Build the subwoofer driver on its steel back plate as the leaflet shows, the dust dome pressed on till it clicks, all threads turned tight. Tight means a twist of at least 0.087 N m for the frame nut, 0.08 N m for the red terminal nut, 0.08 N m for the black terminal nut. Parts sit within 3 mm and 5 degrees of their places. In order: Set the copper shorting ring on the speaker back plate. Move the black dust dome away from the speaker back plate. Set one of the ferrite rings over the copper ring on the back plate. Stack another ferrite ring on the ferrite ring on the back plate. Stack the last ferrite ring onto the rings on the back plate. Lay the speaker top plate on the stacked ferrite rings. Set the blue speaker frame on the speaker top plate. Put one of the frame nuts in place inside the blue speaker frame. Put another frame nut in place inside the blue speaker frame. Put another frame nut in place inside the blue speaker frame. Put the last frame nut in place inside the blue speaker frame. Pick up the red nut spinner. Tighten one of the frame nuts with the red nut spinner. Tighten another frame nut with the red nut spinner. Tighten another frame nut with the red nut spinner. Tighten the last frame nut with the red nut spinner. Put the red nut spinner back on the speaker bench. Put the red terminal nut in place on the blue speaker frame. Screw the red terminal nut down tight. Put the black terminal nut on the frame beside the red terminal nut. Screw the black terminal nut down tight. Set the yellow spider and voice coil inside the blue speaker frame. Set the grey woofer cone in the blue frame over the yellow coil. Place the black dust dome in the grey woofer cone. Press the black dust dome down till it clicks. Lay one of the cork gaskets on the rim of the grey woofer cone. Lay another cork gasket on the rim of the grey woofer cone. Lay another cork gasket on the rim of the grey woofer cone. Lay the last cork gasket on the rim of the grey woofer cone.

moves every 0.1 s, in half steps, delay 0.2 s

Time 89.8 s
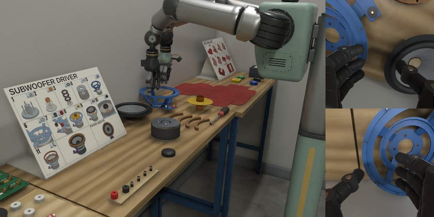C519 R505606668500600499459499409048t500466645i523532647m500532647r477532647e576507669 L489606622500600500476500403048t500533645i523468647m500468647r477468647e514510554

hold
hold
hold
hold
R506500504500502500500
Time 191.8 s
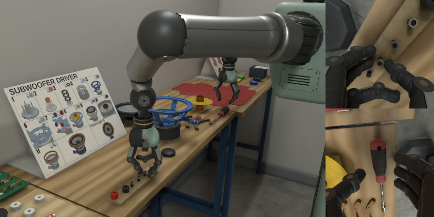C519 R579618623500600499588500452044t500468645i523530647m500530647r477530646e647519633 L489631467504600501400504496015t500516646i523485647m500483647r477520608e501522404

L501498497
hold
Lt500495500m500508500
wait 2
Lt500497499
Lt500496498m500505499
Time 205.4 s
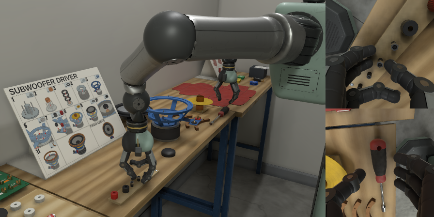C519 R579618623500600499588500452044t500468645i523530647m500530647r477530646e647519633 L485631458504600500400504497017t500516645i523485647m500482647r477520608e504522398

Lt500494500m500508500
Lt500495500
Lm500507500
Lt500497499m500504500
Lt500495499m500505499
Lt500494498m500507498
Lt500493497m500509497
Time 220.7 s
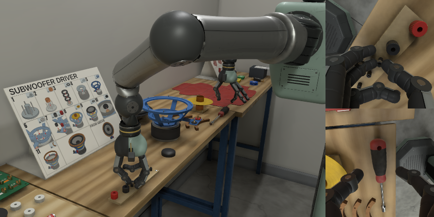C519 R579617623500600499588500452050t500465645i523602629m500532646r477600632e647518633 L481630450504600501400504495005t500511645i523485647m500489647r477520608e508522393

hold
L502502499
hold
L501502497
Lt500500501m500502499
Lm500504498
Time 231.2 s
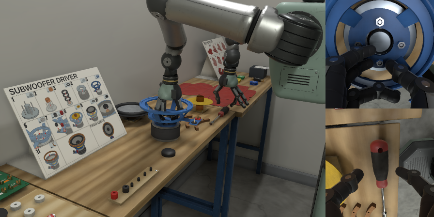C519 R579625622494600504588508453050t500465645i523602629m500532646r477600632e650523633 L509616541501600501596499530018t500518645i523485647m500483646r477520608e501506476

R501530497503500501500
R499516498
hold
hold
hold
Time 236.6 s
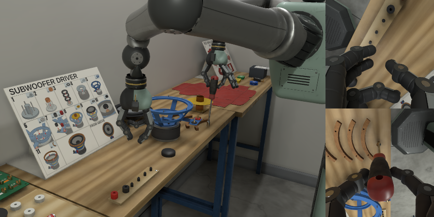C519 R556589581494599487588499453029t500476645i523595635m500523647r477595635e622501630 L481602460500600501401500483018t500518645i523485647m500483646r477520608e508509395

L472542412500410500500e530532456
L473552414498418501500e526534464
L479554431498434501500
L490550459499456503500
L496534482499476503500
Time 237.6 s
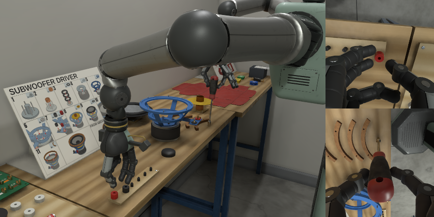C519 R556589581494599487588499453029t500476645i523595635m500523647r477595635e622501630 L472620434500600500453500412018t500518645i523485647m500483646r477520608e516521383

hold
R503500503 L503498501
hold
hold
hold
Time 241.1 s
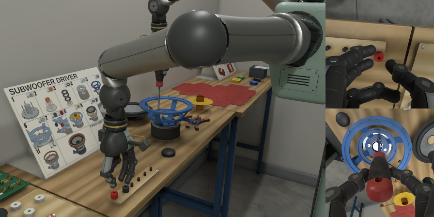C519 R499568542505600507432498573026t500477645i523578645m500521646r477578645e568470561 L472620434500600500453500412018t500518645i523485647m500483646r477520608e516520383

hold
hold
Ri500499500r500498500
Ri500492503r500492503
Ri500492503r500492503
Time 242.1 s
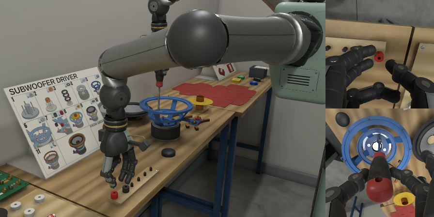C519 R499568542505600507432498573026t500477645i523566649m500521646r477565649e568470561 L472620434500600500453500412018t500518645i523485647m500483646r477520608e516520383

Ri500491502r500491502
Ri500491502r500491502
hold
hold
hold
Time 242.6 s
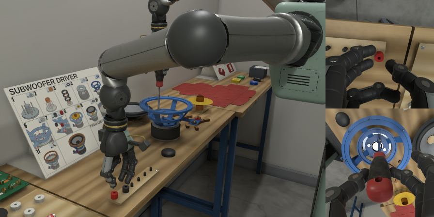C519 R499568542505600507432498573026t500477645i523554652m500521646r477553652e568470561 L472620434500600500453500412018t500518645i523485647m500483646r477520608e516520383

hold
R504498501
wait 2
Ri500503498r500503498
Ri500492501r500491501
Ri500491501
Ri500491501r500491501
Ri500491500r500491500
Ri500491500r500491500
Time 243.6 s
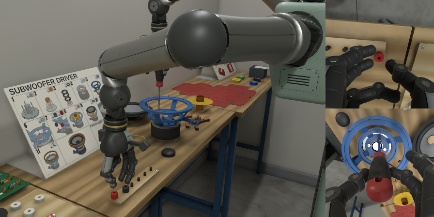C519 R499568542505600507432498573026t500477645i523546653m500521646r477544653e568470561 L472620434500600500453500412018t500518645i523485647m500483646r477520608e516520383

Ri500491500r500491500
Ri500491500r500491500
Ri500491499r500491499
hold
hold
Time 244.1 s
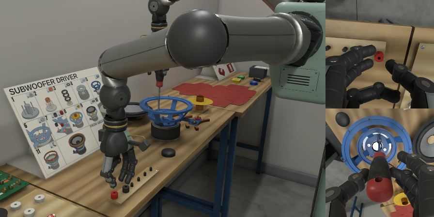C519 R499568542505600507432498573026t500477645i523533652m500521646r477532652e568470561 L472620434500600500453500412018t500518645i523485647m500483646r477520608e516520383

Ri500493499r500492499
Ri500492499r500492499
Ri500492499r500492498
Ri500492498r500492498
Ri500492498r500492498
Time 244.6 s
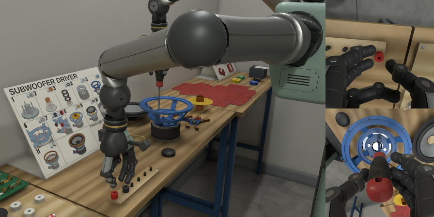C519 R499568542505600507432498573026t500477645i523523651m500521646r477522651e568470561 L472620434500600500453500412018t500518645i523485647m500483646r477520608e516520383

Ri500492498r500492498
Ri500492498r500492498
hold
hold
R506508504
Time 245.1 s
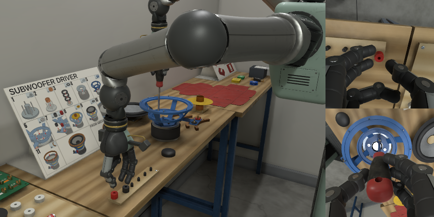C519 R499568542505600507432498573026t500477645i523512648m500521646r477511648e568470561 L472620434500600500453500412018t500518645i523485647m500483646r477520608e516520383

R506518506
R506518504
R503510503
R503504501
hold
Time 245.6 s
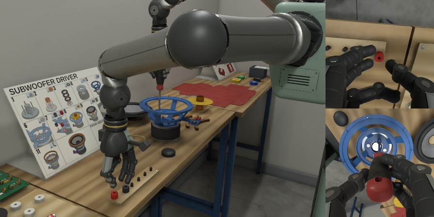C519 R499572543505600507432498574026t500477645i523511648m500521646r477510648e567471562 L472620434500600500453500412018t500518645i523485647m500483646r477520608e516520383

hold
hold
R503504501499548498500
R503504501499594498500
R501504504500610500500
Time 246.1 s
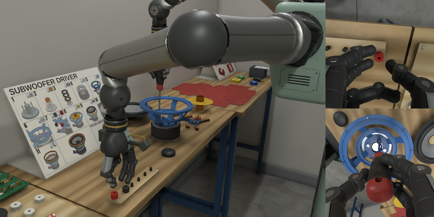C519 R499572543506600506444499583026t500477645i523511648m500521646r477510648e566473563 L472620434500600500453500412018t500518645i523485647m500483646r477520608e516520383

R503504503500614500500
R503504503499612498500
R503504503499612498500
R503504503501614497500
R506506504501610497500
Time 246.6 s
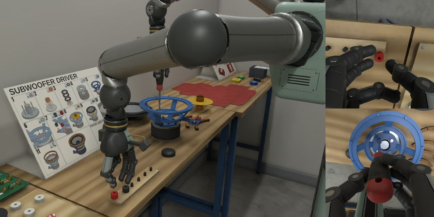C519 R498572543508600497544499590026t500477645i523511648m500521646r477510648e563481572 L472620434500600500453500412018t500518645i523485647m500483646r477520608e516520383

R506506504500612500500e499524536
R506506504500608500500
R508506504499606498500e502524531
R508506504499610498500e506510523
R507506502501608497500e509496514
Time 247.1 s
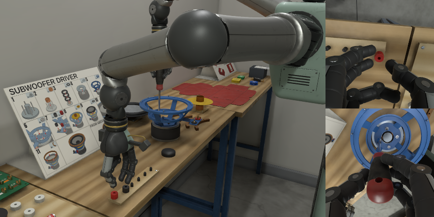C519 R499572544502600491600499508026t500477645i523511648m500521646r477510648e564487583 L472620434500600500453500412018t500518645i523485647m500483646r477520608e516520383

R507506502501608497500
R504506501500574500500e501508508
R504506501500530500500
R504504501499508498500
hold
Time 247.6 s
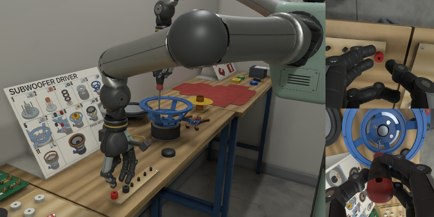C519 R499572544496600492579499439026t500478645i523511648m500521646r477510648e567487587 L472620434500600500453500412018t500518645i523485647m500483646r477520608e516520383

R504506501
hold
R504506501500502500500
R506506500500538500500e496506501
R506506500499584498500
R506506500499604498500e497504499
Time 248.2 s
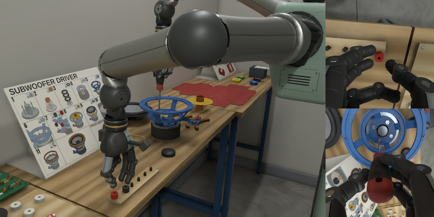C519 R499572544495600492576498435026t500477645i523511648m500521646r477510648e567487587 L472620434500600500453500412018t500518645i523485647m500483646r477520608e516520383

R506506500500606500500e500486487
R508504497502608499500e499482479
R506504498499610498500e495482474
R506504498499614498500e492488471
R504504499500614500500e490492470
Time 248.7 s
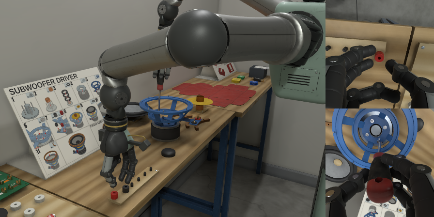C519 R499572544491600499489498401026t500477645i523511648m500521646r477510648e567483585 L472620434500600500453500412018t500518645i523485647m500483646r477520608e516520383

R504504499500614500500e488492466
R504504499500614500500e487490462
R503504497500612500500e486496465
R504504499500614500500e486500465
R502504499499614498500
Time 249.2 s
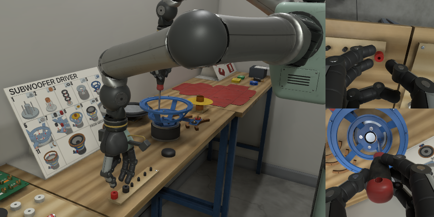C519 R499572543495600507408498461026t500477645i523511648m500521646r477510648e565480576 L472620434500600500453500412018t500518645i523485647m500483646r477520608e516520383

R502504499499614498500
R502498499500578500500
R504490501500532500500
R506490500500474500500
R507490502501422502500
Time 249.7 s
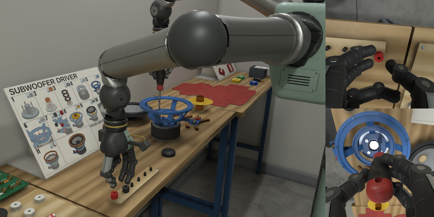C519 R499572543502600508411499546026t500477645i523511648m500521646r477510648e562484574 L472621434500600500453500412018t500518645i523485647m500483646r477520608e516520383

R508494504501394502500e516474505
R506496506500388500500
R504498507500388500500e519474506
R502500506498390501500e521476506
R501498504498388501500
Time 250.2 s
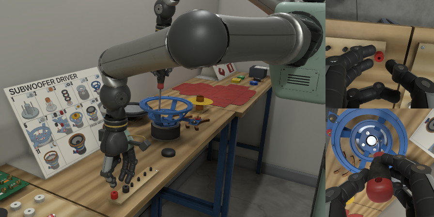C519 R500570544496600507405498469026t500477645i523511648m500521646r477510648e567477576 L472620434500600500453500412018t500518645i523485647m500483646r477520608e516520383

R501496504501390502500
R501496504501388502500e514480497
R501498504500390500500
R499498503500388500500
R499498503498386501500e505486484
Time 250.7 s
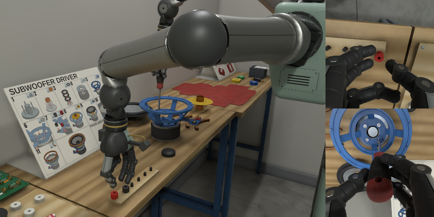C519 R499571545491600500481498402026t500477645i523511648m500521646r477510648e572471577 L472620434500600500453500412018t500518645i523485647m500483646r477520608e516520383

R499498503498388501500
R498496501501390502500
R499496498501388502500
R499496498501388502500
R501498497501390502500
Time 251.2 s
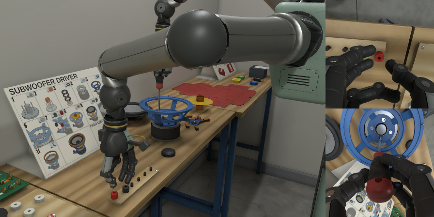C519 R498571545496600492577498436026t500477645i523511648m500521646r477510648e573468571 L472620434500600500453500412018t500518645i523485647m500483646r477520608e516520383

R501498497501394502500e484508478
R502498499500392500500e480518490
R502498499500390500500e478520486
R503498497500388500500e481516481
R504498494500390500500e482516483
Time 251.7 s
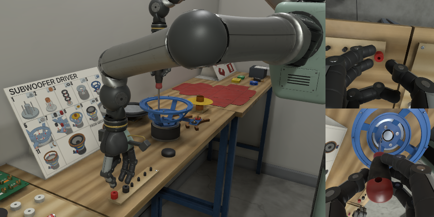C519 R498570544505600493594498534026t500477645i523511648m500521646r477510648e570469566 L472620434500600500453500412018t500518645i523485647m500483646r477520608e516520383

R507498496501388502500e483518487
R508498497501390502500e482520491
R508498497500388500500e483518493
R506498500500388500500e489510491
R508498499500388500500
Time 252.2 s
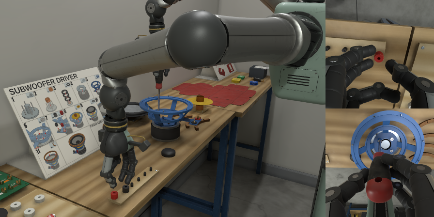C519 R498570543508600500517498599026t500477645i523511648m500521646r477510648e566473564 L472620434500600500453500412018t500518645i523485647m500483646r477520608e516520383

R508498499500390500500
R508496499500418500500e508486480
R504496501501462502500
R503498503
hold
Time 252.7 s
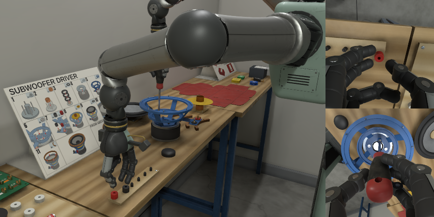C519 R499570542505600507434498575026t500477645i523511648m500521646r477510648e568469560 L472620434500600500453500412018t500518645i523485647m500483646r477520608e516520383

hold
hold
hold
hold
R503502501499500498500
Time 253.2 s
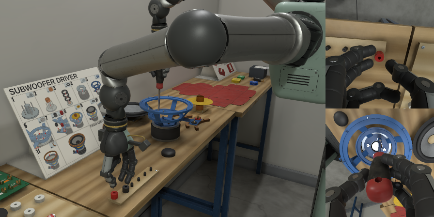C519 R499570543505600507432498574026t500477645i523511648m500521646r477510648e568469560 L472620434500600500453500412018t500518645i523485647m500483646r477520608e516520383

R503504501499500496500
R503504501
R503502501499508498500
R503504501500546500500
R503506501500588500500
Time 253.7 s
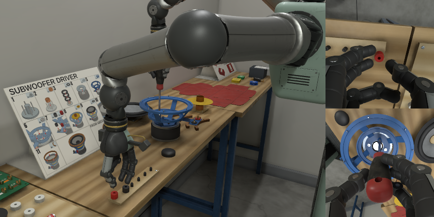C519 R499572543507600506433500574026t500477645i523511648m500521646r477510648e567470559 L472620434500600500453500412018t500518645i523485647m500483646r477520608e516520383

R501504504500608500500
R501504504500610500500
R503504503499610498500
R504504505499612498500
R504504505500610500500
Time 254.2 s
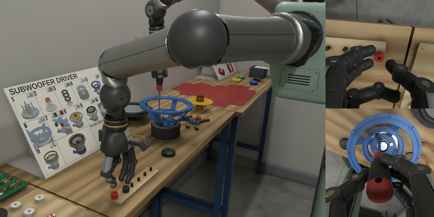C519 R498572543509600499513500599026t500477645i523511648m500521646r477510648e564478569 L472620434500600500453500412018t500518645i523485647m500483646r477520608e516520383

R506504504500612500500
R506506504499612498500
R506506504501610497500
R506506504501610497500
R506506504500606500500e507514527
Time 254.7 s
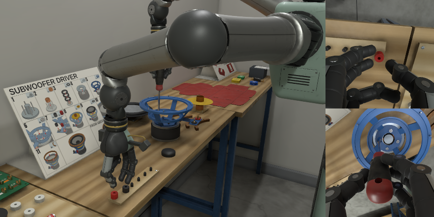C519 R498572543504600491593500538026t500477645i523511648m500521646r477510648e564487582 L472620434500600500453500412018t500518645i523485647m500483646r477520608e516520383

R507506502500604500500
R509506501499606498500e504504513
R509506501499608498500e502502506
R507506502502606499500e501496497
R506506500502608499500e499492490
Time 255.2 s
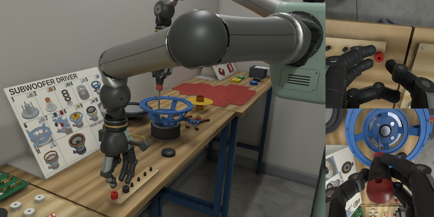C519 R499572544494599492581500441026t500477645i523511648m500521646r477510648e567488589 L472620434500600500453500412018t500518645i523485647m500483646r477520608e516520383

R506506500499610498500e497488484
R506506498499610498500e498480475
R506506498500610500500e495478468
R506504498500612500500e493484467
R506504498500612500500e488490464
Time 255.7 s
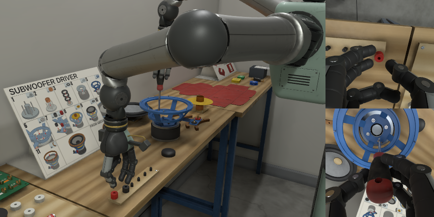C519 R499572544491600500491499400026t500477645i523511648m500521646r477510648e567483584 L472620434500600500453500412018t500518645i523485647m500483646r477520608e516520383

R503504497500612500500e487490460
R503504497500610500500e485496461
R504504499500610500500e485498461
R504504499500610500500
R502504499500610500500
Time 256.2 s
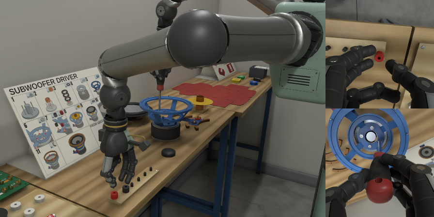C519 R499572543496600508409499459026t500477645i523511648m500521646r477510648e565480575 L472620434500600500453500412018t500518645i523485647m500483646r477520608e516520383

R502504499499612498500
R502500499499578498500
R504492499500532500500
R506490500500474500500
R507490502501422502500e512476498
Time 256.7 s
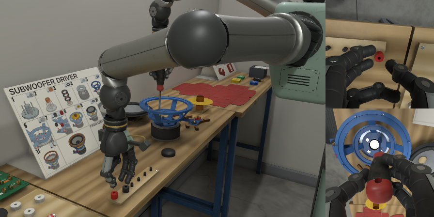C519 R499572543504600508410500543026t500477645i523511648m500521646r477510648e561486573 L472620434500600500453500412018t500518645i523485647m500483646r477520608e516520383

R507494502501394502500e518470502
R506498504500388500500
R504498505500388500500e520474508
R504498505498392501500
R503498503498390501500e522476509
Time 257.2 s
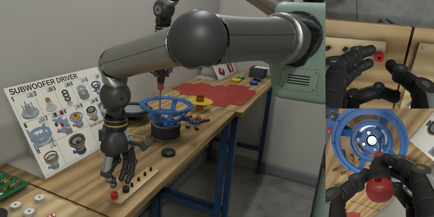C519 R500571543497600509406500465026t500477645i523511648m500521646r477510648e566479575 L472620434500600500453500412018t500518645i523485647m500483646r477520608e516520383

R501498504501390502500
R503496503501388502500
R503496503498390501500e515482501
R501498504500390500500
R499498503500390500500
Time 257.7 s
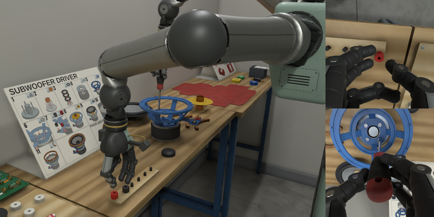C519 R500571544491600501485499401026t500477645i523511648m500521646r477510648e572472578 L472620434500600500453500412018t500518645i523485647m500483646r477520608e516520383

R499498503500388500500
R499496503499390503500e501486478
R500496500499388503500
R502498499501390502500
R502498499501392502500
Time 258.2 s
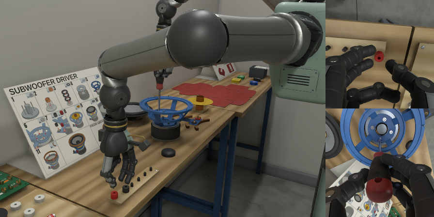C519 R499571544494600492578499437026t500477645i523511648m500521646r477510648e574468573 L472620434500600500453500412018t500518645i523485647m500483646r477520608e516520383

R500498500501394502500e486504471
R500498500500394500500e482512479
R502498499500392500500e481516481
R503498497501390502500e481516481
R505498496501392502500e479518482
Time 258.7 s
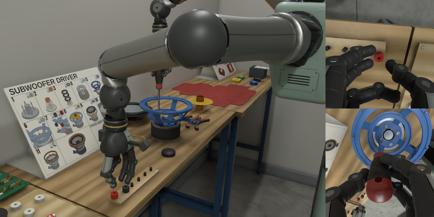C519 R498571544504600491593499536026t500477645i523511648m500521646r477510648e571469567 L472620434500600500453500412018t500518645i523485647m500483646r477520608e516520383

R505496496500390500500e479520482
R506498498500388500500e480520484
R506500498500388500500e481520487
R506498498500390500500e488510483
R506498498501388502500
